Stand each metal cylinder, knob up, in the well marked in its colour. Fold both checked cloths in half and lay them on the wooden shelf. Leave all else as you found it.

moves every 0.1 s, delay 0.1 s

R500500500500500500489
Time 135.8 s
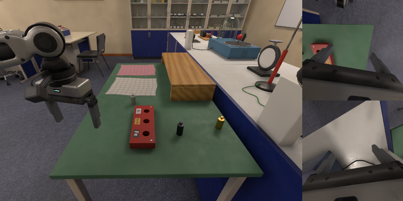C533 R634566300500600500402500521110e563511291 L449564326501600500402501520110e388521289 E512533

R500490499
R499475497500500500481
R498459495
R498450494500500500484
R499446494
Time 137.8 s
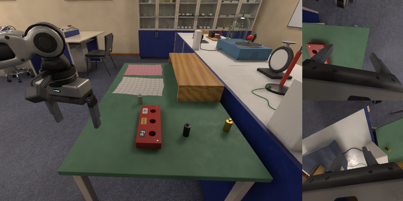C533 R633528296500600500402500521057e565493282 L449564326501600500402501520110e389521290 E512533

L499500500 B500500538
R499500500 B500500543
B500500547
B500500551
B500500556
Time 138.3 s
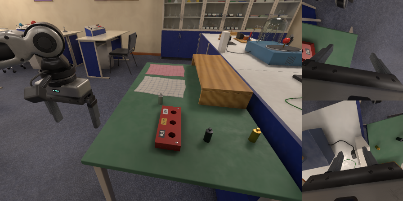C533 R633528296500600500402500521057e565493283 L449564326501600500402501520110e388521289 E512533

R500499501 B500500561
L499500499 B500500564
B500500568
B500500571
B500500574
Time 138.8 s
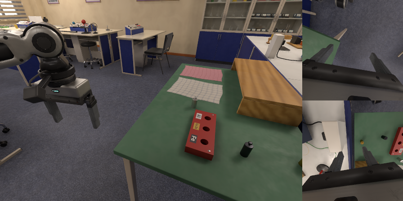C533 R633528296500600500402500521057e566493281 L449564326501600500402501520110e390521291 E512533

B500500577
R499500500 B500500580
B500500582
B500500583
B500500585
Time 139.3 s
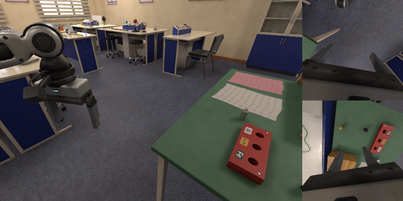C533 R633528296500600500402500521057e567493281 L449564326501600500402501520110e390521292 E512533

B500500586
R500500500 B500500587
B500500587
B500500587
R500500500 B500500587
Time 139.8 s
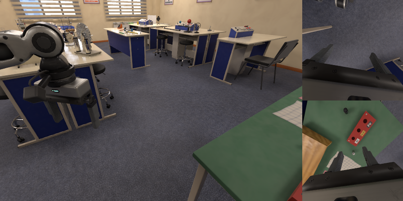C533 R633528296500600500402500521057e567493281 L449564326501600500402501520110e390521292 E512533

B500500587
B500500586
B500500585
B500500583
B500500581
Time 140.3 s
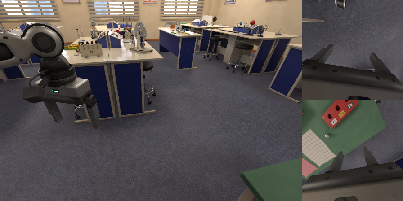C533 R633528296500600500402500521057e567493281 L449564326501600500402501520110e390521292 E512533

B500500578
B500500576
B500500573
B500500570
B500500566
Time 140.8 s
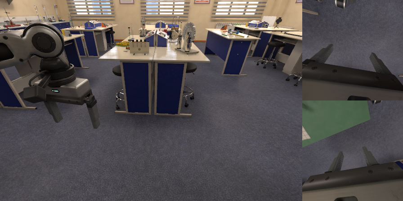C533 R633528296500600500402500521057e566493281 L449564326501600500402501520110e390521291 E512533

B500500563
B500500559
R501500499 B500500554
B500500550
L501500500 B500500545
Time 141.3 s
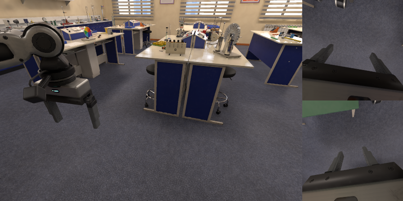C533 R633528296500600500402500521057e566493282 L449564326501600500402501520110e389521290 E512533

B500500541
B500500536
B500500531
B500500525
R500500499 B500500519
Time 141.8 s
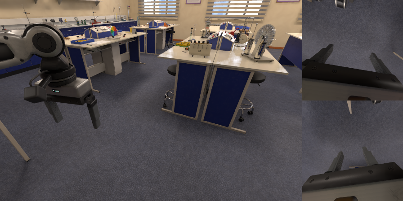C533 R633528296500600500402500521057e565493283 L449564326501600500402501520110e388521289 E512533

L501500501 B500500514
R501500499 B500500509
hold
B502500499
B505500495
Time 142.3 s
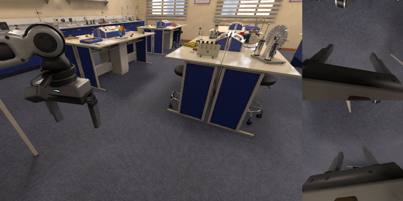C533 R633528296500600500402500521057e565493283 L449564327501600500402501520110e388521289 E512533

B509500491
B513500487
B517500483
B521500479
B525499476
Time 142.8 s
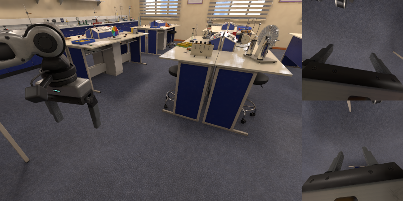C533 R633528296500600500402500521057e564493282 L449564327501600500402501520110e388521287 E512533

B529499472
L501500500 B532499469
R500500500 B535499465
R500500499 B538499462
B542498458
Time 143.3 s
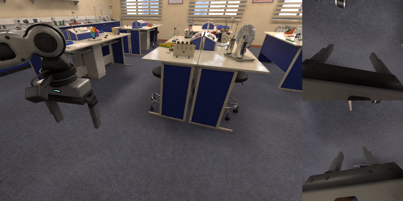C533 R633528296500600500402500521057e564493282 L449564326501600500402501520110e387521285 E512533

B545498455
L501500501 B548498452
B551498449
B554497447
B557497444
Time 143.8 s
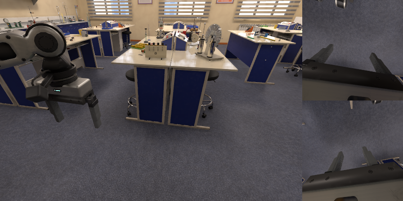C533 R633528295500600500402500521057e563493281 L449564327501600500402501520110e387520284 E512533

R501501500500501500500 B560497441
B562497438
R501500500 B564496437
B566496435
B568496433
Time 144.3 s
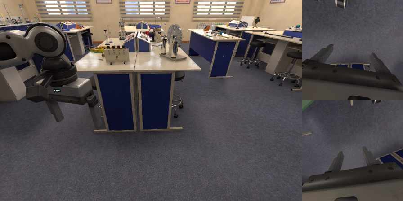C533 R633528295500600500402500521057e563493281 L449564327501600500402501520110e386520283 E512533

B569495431
B571495429
L501500500 B573495427
B574495426
B575495426
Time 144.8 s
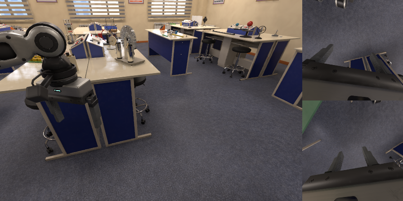C533 R633528295500600500402500522057e563493281 L449564327501600500402501521110e386520282 E512533

B575495425
B576495424
B577495424
B577495424
B577494424
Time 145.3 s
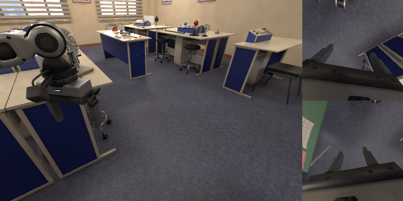C533 R633528295500600500402500522057e563493281 L449564327501600500402501520110e386520282 E512533

B577494424
B577495424
B576495424
B575495425
B574495426
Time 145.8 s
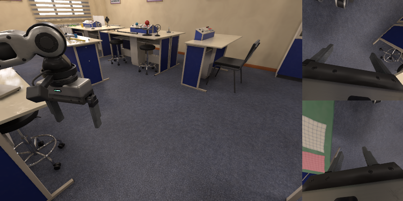C533 R633528295500600500402500522057e563493281 L449564327501600500402501520110e386520282 E512533

B573495427
B572495429
B571495430
B569496432
B567496433
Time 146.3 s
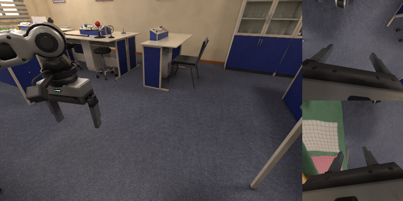C533 R633528295500600500402500522057e563493281 L449564327501600500402501520110e386520283 E512533

B565496435
B563496438
B560497440
B558497442
B555497445
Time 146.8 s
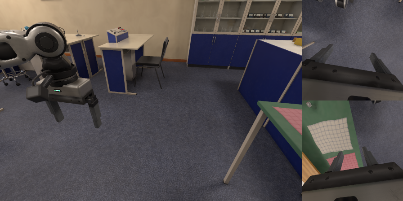C533 R633528295500600500402500521057e563493281 L449564327501600500402501520110e387520284 E512533

B553497448
B550498451
B547498454
B543499457
R500500500 B540499460
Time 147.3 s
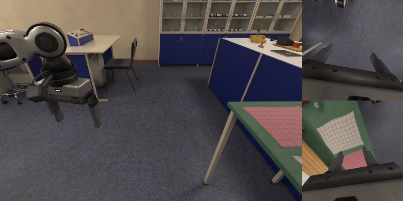C533 R633528295500600500402500521057e565493283 L449564327501600500402501520110e389520289 E512533

B537499463
B534499466
B530499470
L499500499 B526499474
B522499478
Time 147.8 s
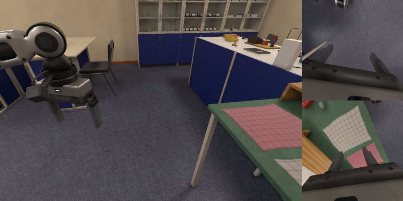C533 R633528295500600500402500521057e564493282 L449564327501600500402501520110e388520287 E512533

R499500500 B519500481
B515500485
R499500501 L499500500 B512500489
R500500500500499500500 B508500493
hold
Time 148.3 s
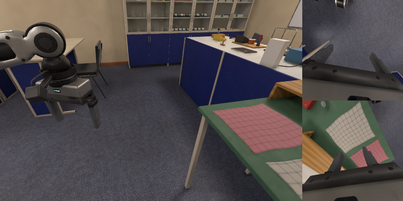C533 R633528296500600500402500522057e565493283 L449564326501600500402501521110e388521289 E512533

hold
hold
hold
hold
B501500499
B503500494
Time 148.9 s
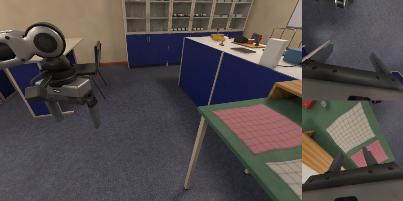C533 R633528296500600500402500521057e565493283 L449564327501600500402501520110e388521289 E512533

B507500486
B513500476
R501501500 B518499467
L501500501 B522499459
B526499451
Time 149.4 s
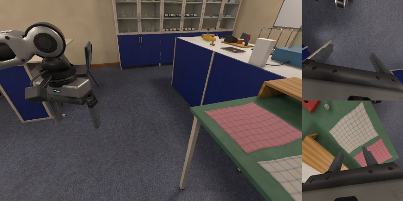C533 R633528296500600500402500521057e566493283 L449564327501600500402501520110e390521292 E512533

R500500499 B530499444
B534498438
R501500500 L501500501 B537498432
B539497427
B541497423
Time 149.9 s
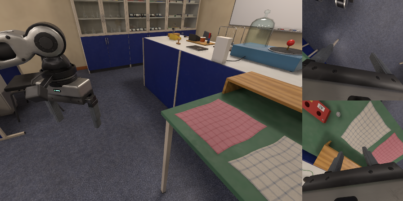C533 R633528295500600500402500521057e565493283 L449564327501600500402501520110e389521289 E512533

B543497420
B544497418
B544496417
R501500499 B544496417
B544497418
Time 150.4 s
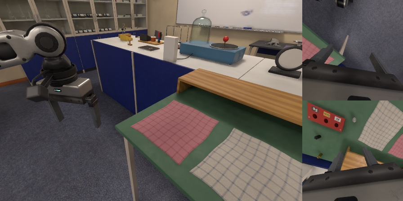C533 R633528295500600500402500521057e565493283 L449564327501600500402501520110e389520289 E512533

B543497421
B541497424
B538497428
B535498433
R499500500 L500500499 B532498439
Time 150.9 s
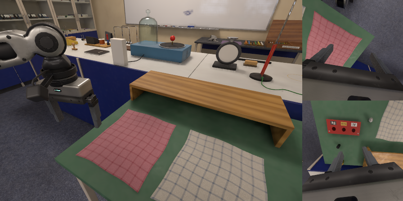C533 R634528295500600500402500521057e565493283 L449564327501600500402501520110e389520289 E512533

B529499446
B525499454
B521499462
R499500500 L499500499 B516499470
B511500478
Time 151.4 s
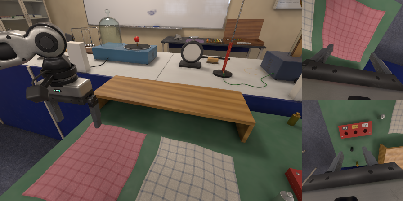C533 R633528295500600500402500521057e566493283 L449564327501600500402501520110e390520291 E512533

B506500487
R499499501
L499500500
hold
hold
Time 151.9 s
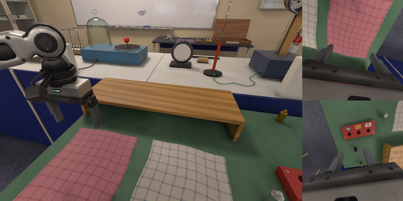C533 R633528296500600500402500521057e565493283 L449564327501600500402501520110e388521289 E512533

hold
hold
E487502
E462506
E427511
E395515
